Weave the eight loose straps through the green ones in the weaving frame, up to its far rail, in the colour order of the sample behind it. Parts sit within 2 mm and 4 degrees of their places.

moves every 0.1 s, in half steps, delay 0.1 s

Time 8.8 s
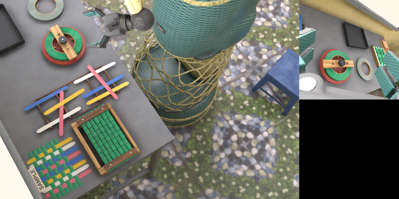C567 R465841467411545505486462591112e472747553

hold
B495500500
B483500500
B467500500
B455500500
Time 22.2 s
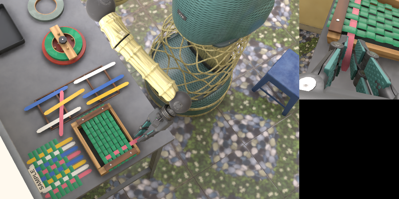C567 R517903380438568462448501586016e476832488

R483500488
R491498495
R496498498
hold
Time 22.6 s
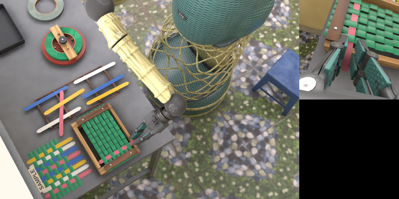C567 R515903378438568462448501585016e476832489

hold
R499500498500500500508
hold
hold
hold
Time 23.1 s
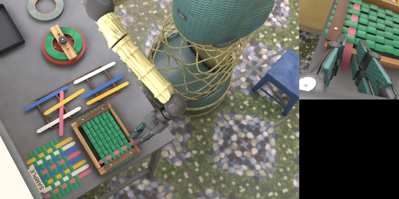C567 R514903378438568462448501585024e476832489

R501482507498500501503
R504450517
R501442541
R492468575501500502500
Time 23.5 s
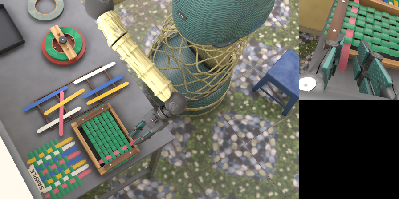C567 R515897380438568461448501585027e474827492

R481496596
R478506605500502503500
R479508606
R479508606
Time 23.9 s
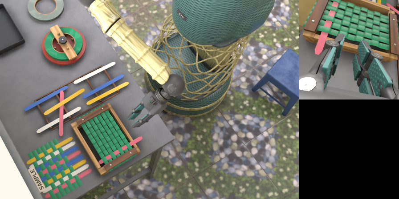C567 R511895401437566461448501585027e463823505

R479508603500502500500
R479508603500502503500
R479508606
R479508606
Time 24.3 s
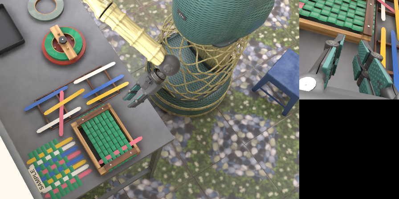C567 R507897426435565460448501586027e454820519

R478508599500502500500
R481508589
R489506564501502502500
R496504532
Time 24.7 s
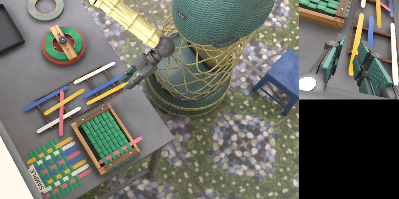C567 R503898444435564460449501586027e448819531

hold
hold
R500500500500500500500
hold
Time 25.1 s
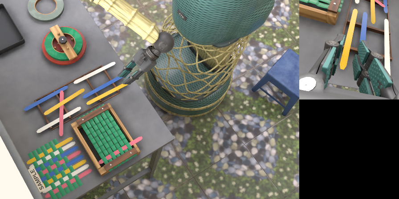C567 R503898445435564460449501586027e447819531

hold
R495526497499500498500
R489552493
R488556495497500500500
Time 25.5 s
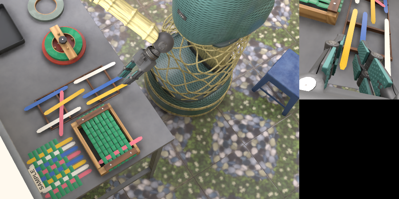C567 R501904444435565460449502586027e446823531

R492540496
R499522498
hold
hold
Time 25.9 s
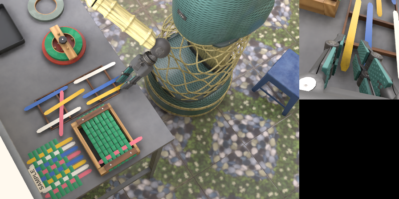C567 R500909444435564459449502586027e446826529

R500498500500500500486
hold
hold
hold
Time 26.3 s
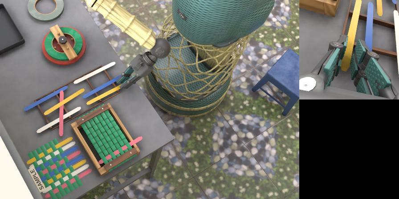C567 R500909444435564459449503586016e446826529

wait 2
R500474500
R503448497
R510432481
R521430459500498503500e521466482
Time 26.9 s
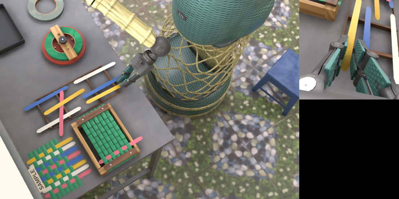C567 R501902443435564459449503586016e447821531

R530444436498498507500
R538462424498496510500
R540474423498496510500
R533478433498498507500
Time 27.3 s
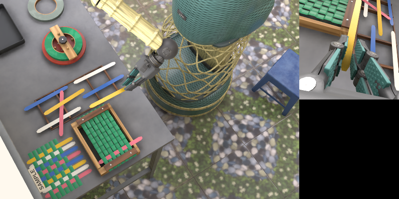C567 R508891427432560457447500585016e456816519

R518486462
R505494488
hold
R501500502498498501500
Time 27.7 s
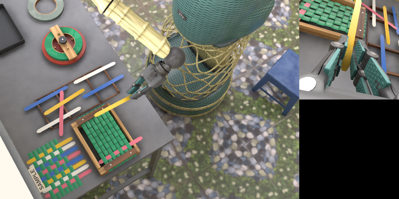C567 R511889422432559457447500585016e459815515

hold
hold
R528516518505500493500
R556532536508500488500
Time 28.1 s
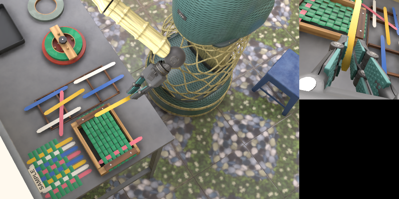C567 R511889423432559456446500584016e459816514

R573542546508500485500
R571546548508502485500e524492472
R551548536508502488500e528484474
R528544518505500493500
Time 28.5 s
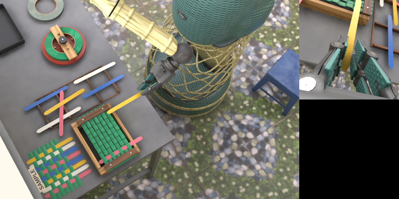C567 R526898432438568460447501585016e463816508

R508532506
R497518500
R493504495
R488500492
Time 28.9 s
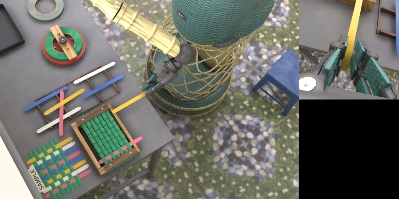C567 R527904433440570461446501584016e463819507

R476500484
R465500477
R454500470
R448500465
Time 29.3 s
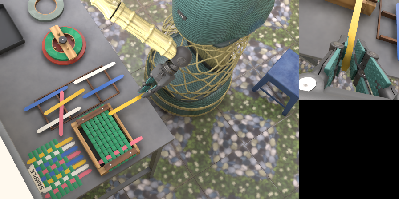C567 R521904429440570461447501585016e460819510

R444500464
R444500464
R442500462
R442500462
